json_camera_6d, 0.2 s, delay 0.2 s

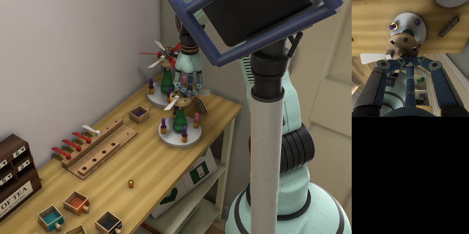R 45 -89 1387, 1 81 59, 93 -23 30, 8, tips 0 -11 145, 9 6 146, -12 7 146. Base. Camera 1815, 1 -76 -65
{"arm": {"position": [0.045, -0.089, 1.387], "rotation": [-0.375, -0.545, 0.750, 0.927, -0.226, 0.299], "gripper": 0.008, "thumb": [0.000, -0.011, 0.145], "index": [0.009, 0.006, 0.146], "middle": [-0.012, 0.007, 0.146]}, "base": [0.000, 0.000, 0.000]}

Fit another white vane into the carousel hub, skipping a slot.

{"arm": {"position": [0.043, -0.077, 1.397], "rotation": [-0.374, -0.543, 0.752, 0.927, -0.225, 0.300], "gripper": 0.020, "thumb": [0.000, 0.012, 0.130], "index": [-0.020, -0.011, 0.121], "middle": [0.018, -0.010, 0.122]}, "base": [0.000, 0.000, 0.000]}
